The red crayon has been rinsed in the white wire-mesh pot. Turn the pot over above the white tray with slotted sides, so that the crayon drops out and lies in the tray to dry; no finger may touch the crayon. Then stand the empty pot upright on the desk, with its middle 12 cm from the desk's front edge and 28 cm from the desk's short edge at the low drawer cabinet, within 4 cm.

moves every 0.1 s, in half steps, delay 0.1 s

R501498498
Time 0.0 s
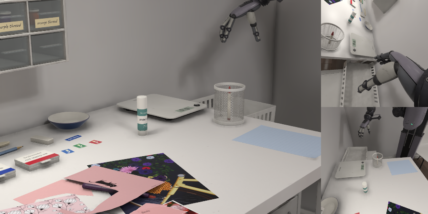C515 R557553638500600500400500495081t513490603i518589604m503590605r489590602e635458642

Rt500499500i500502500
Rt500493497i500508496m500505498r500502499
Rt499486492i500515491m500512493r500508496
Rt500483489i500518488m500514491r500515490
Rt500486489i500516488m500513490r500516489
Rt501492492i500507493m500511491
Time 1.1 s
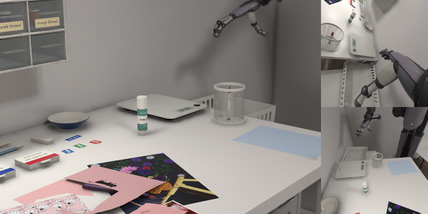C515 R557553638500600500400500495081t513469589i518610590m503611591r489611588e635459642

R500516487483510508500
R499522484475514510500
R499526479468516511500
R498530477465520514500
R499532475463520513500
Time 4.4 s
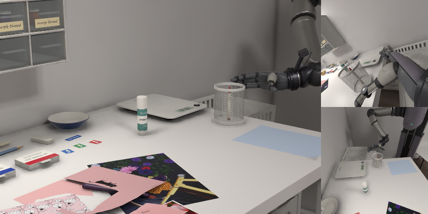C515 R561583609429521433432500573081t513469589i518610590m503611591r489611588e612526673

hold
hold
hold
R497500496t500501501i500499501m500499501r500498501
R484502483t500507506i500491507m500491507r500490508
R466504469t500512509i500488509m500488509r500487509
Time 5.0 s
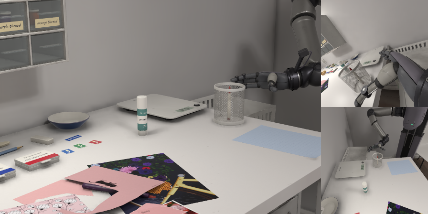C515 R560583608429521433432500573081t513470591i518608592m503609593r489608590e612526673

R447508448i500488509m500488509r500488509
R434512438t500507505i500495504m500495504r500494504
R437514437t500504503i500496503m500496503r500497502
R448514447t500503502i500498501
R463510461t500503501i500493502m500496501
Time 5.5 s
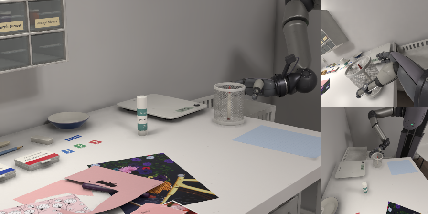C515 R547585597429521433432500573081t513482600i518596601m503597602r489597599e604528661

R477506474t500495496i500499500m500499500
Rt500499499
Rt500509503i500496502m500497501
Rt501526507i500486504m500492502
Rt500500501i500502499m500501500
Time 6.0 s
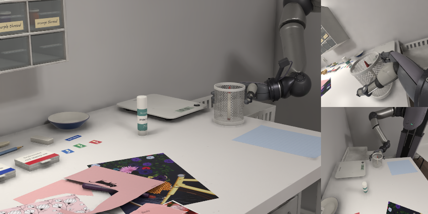C515 R544586594429521433432500573081t513491602i517588603m503592603r489597599e603529658

Rt500492497
Rt500486496
Rt500494498
Rt500499499
hold
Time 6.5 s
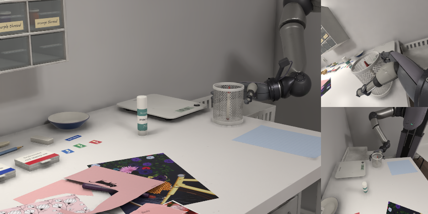C515 R544586594429521433432500573081t513483600i518595601m503596602r489597599e603529658

hold
hold
hold
hold
hold
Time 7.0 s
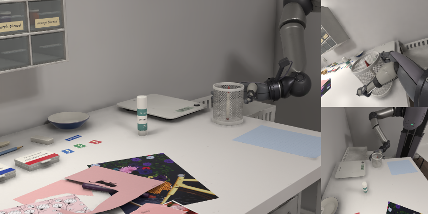C515 R544586594429521433432500573081t513484600i518595601m503596602r489597599e603529658

hold
Rt500503503i500496503m500495503r500495503
hold
Rt500504502i500493503m500495502r500495503
Rt500507503i500492503m500494501r500494501
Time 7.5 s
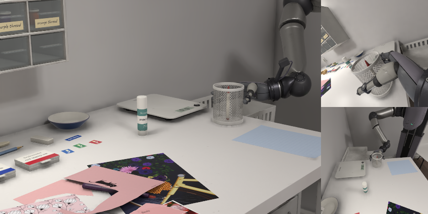C515 R544586594429521433432500573081t513487602i518591603m503591605r490592602e603529658

Rr500494501
Ri500498501m500496501r500495500
Ri500494500m500494500r500495500
Rt500497499i500499500r500495500
Ri500501500m500495500r500495500
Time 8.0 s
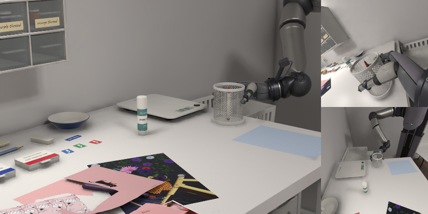C515 R544586594429521433432500573080t513491604i517584605m503583605r490583602e603529658

Rm500495500r500495500
Rt500509503i500495501m500499501r500496500
Rt500517503i500490501m500498500
Rt500523504i500488501m500496500r500497500
Rm500493500r500496500
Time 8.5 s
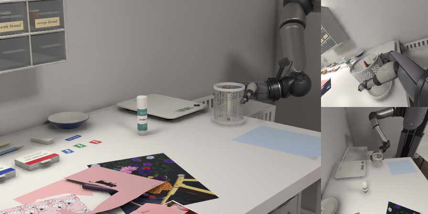C515 R544586594429521433432500573076t513494604i518582605m503582605r490580602e603529658

R501498498t499518503r500495501
R501488498
R501476498i500490502
R500460500r500496500
R501452498
R501450498
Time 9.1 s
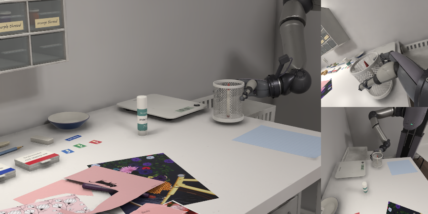C515 R544582594429521433432500573076t512493604i517582606m503581605r489580602e603526659

R501458498
R501474498
R501488498
hold
hold
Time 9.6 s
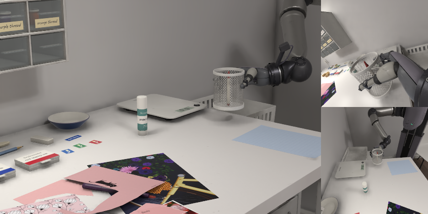C515 R544576594429521433432500573076t512493604i517582606m503581605r489580602e604523661

R502498501504500495500
R503496504511500490500
R502494514519500483500
R502492528525500479500e516464527
R506494549531498472500e527456541
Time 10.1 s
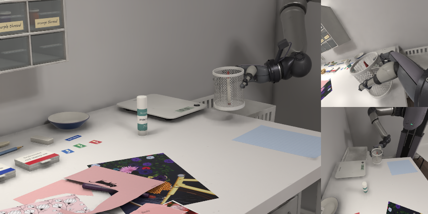C515 R544576596431533436432499573076t512493604i517582606m503581605r489580602e605518663

R509494570532498471500e537444553
R512494596534498470500t500517502r501495501e549438561
R513496612535498468500e561442567
R513498621535498468500
R513500621535500468500
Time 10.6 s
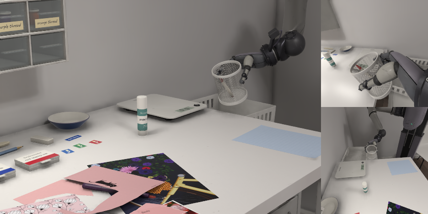C515 R547576617443563447430497571075t512493604i518581606m503581606r490580603e616507676

R512502619535500468500
R511506616535500468500
R510508615535498468500
R510512611535498468500r500497500
R509514606535500468500e519460498
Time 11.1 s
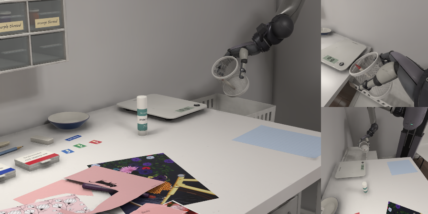C515 R550579643462586465428496570075t512493604i518581606m503581606r490580603e627497682

R509518602537500469500e504464486
R507522596537500469500e490464475
R507524592537498469500
R506528585535498468500
R505530578535498468500
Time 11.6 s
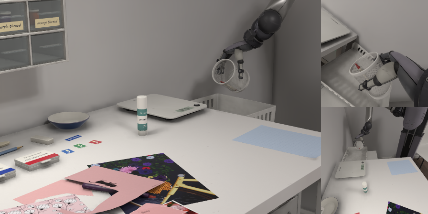C515 R552585665484598489427495568075t512493604i518581606m503581606r490580602e625490677

R505536569535500468500
R504540562537500469500
R502542552536500471500
R502544543536498471500
R502540529535498468500
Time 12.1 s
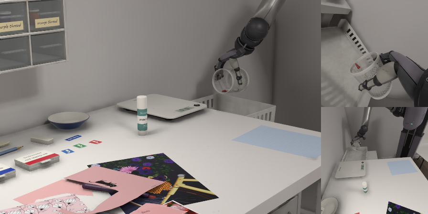C515 R554594680508599515425495566075t513493604i518581606m503581606r490580602e613491666

R500534520535498468500
R498522508535500468500
R499514502534498470500
R499506497534498470500
R500504496535498468500
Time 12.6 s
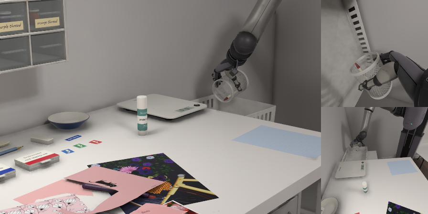C515 R554599683530587539424497564075t513493604i518581606m503581606r490580602e604500654

R498502495537500469500
R499502493537500469500
R498502495534498470500
R498502495534498470500
R500502496531498472500
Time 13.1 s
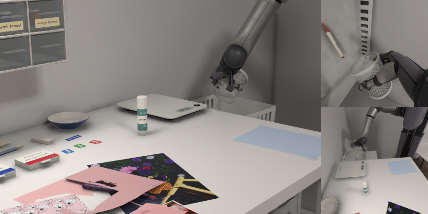C515 R554599683548564560423499563075t513493604i518581606m503581606r490580602e598510644

R500500496527500475500
R500500496522500482500
R502498496515500487500
R501498498510498494500
hold
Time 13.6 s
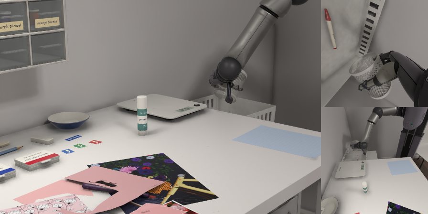C515 R554599683555548568422500563075t513493604i518581606m503581606r490580602e597519639

hold
R503496499500500500500t499516503i499490501r500496500
hold
hold
R501488498493500501500
R501476498486498502500
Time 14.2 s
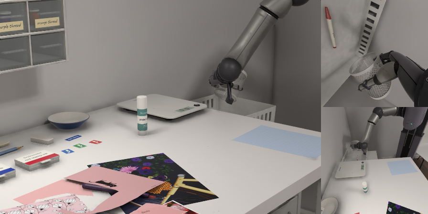C515 R554599683555547569422500563076t513492604i517581606m503580606r489579602e597518639

R501460494475496506500
R503450488467494509500
R503444479460494510500
R503442470457494511500
R501444461455494510500
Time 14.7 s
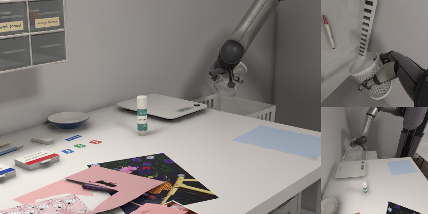C515 R554591681550564559420509559076t513493604i517581606m503580606r489579602e601500647

R500446453455492510500
R501450443454492509500
R500454434454492509500
R501458423454494509500
R500462416455494510500
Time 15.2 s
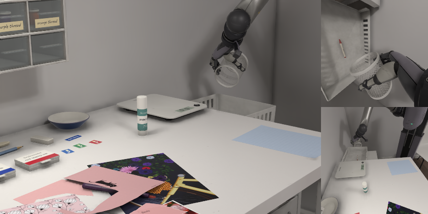C515 R554582669542584536415521549076t513493604i517581606m503580606r489579602e611487657

R499466404455494510500t498516503r501496500
R498470397455494510500
R498474388453492511500
R497478384453492511500
R499482380453492511500
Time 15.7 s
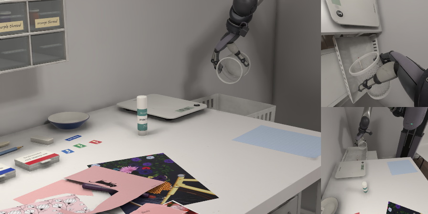C515 R552576646533594507411529535076t512492604i517581606m503581606r490579602e616485663

R497486379455494510500
R499490380454494509500
R497494379454494509500
R497496379453492511500
R497498379455492512500e481522489
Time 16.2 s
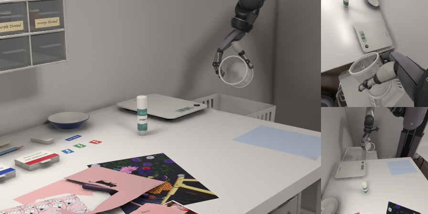C515 R551573619526593476407531520076t512492604i517581606m503581606r490579602e614488664

R498500377453492511500e477522483
R498500377454494509500e474526479
R498502377454494509500e471532477
R496502378454494509500e468534469
R496502378453492511500e465534461
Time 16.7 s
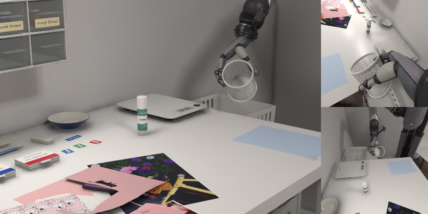C515 R550573592521582447404528505076t512492604i517581606m503581606r490579602e609494660

R496502377453492511500e464532450
R498504377455492512500
R496504377455494512500e465520415
R496506377455494512500e467528411
R496504377453494511500e468548418
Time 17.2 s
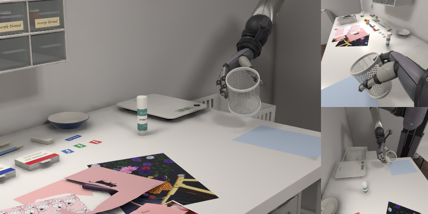C515 R548573565519561423402519491076t512492604i517581606m503581606r490579602e601500645

R497504381453492511500t500516503i501490501r500496501e471570431
R497506386453492511500e477582436
R497510384455492510500e482594430
R497514381455494510500
R497526381465496508500
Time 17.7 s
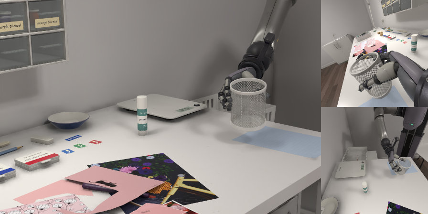C515 R547574539521533408402506480076t512493604i518581606m503581606r490579603e596517630

R498540393475498506500t501516503r500497500
R499550422
R501554456
R501544485
R502532496
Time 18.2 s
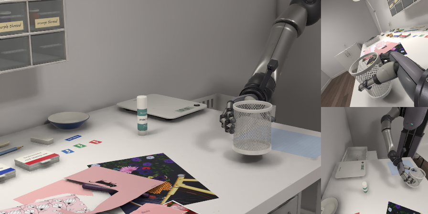C515 R546583522521521405402500478076t513493604i518581606m503581606r490579603e599533614

R503518499
R503510499
hold
hold
R500500500
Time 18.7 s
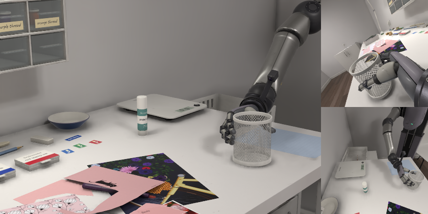C515 R546586521521521404402500479076t513493604i518581606m503581606r490579603e599536613

hold
hold
R503500499t500512502i499492501m500496500
Rt500504501i500497500m500499500r500499500
Rt500499500i500501500m500501500r500501500
Rt500498499i500503500m500502500r500503500
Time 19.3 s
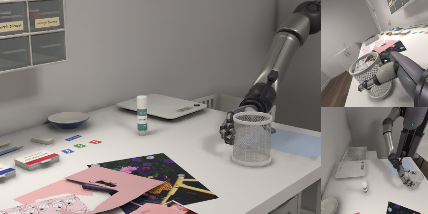C515 R546586521521521404402500479078t513491604i518581606m503581606r490580602e600536613

Rt500498499i500503500m500504500r500504500
Rt500497499i500504500m500504500r500504500
Rt500490495i500512495m500514496r500515496
Rt500492496i500511495
Rt500495497i500509495m500509496r500510496
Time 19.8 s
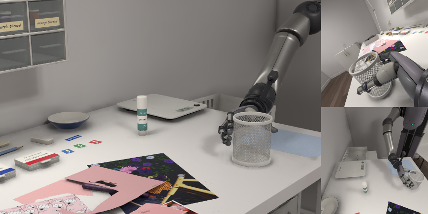C515 R546586521521521404402500479081t513483600i518591603m503594603r490594600e600536613

Ri500505496
R501498503i500504497m500501499
R498494513t501500500
R494490526t501500500
R490482544t499500500
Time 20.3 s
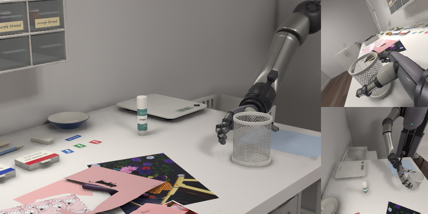C515 R546586523521521404402500479081t514482599i518596600m503597601r490597598e599535615

R488474558t499500500
R485460568
R485450573
R486442571
R488438563
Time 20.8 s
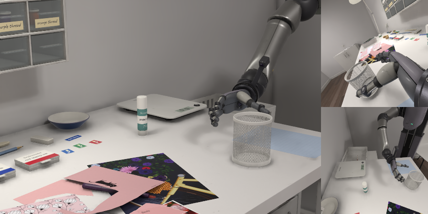C515 R542578537521521404402500479081t513482599i518596600m503597601r490597598e596526627

R491444547
R495452533
R498470519
hold
hold
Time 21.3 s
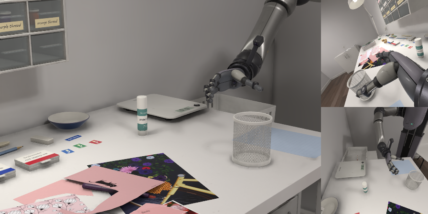C515 R541569545521521404402500479081t513482599i518596600m503597601r490597598e596518634

hold
hold
hold
hold
hold
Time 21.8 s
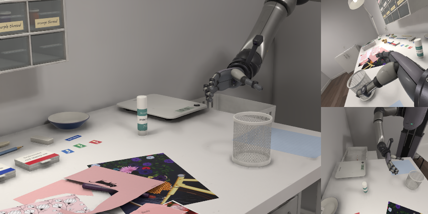C515 R541569545521521404402500479081t513482599i518596600m503597601r490597598e596518634

hold
hold
hold
hold
hold
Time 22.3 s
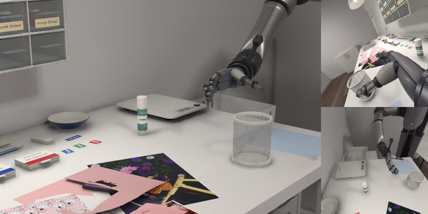C515 R541569545521521404402500479081t513482599i518596600m503597601r490597598e596518634

done
